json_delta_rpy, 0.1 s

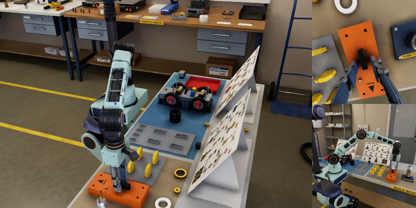R 298 -551 64, 0 1 -100, 1 -100 -1, 35. Base. Camera 718 -1201 848, -33 79 -51, 93 37 -3

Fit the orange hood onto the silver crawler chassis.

{}
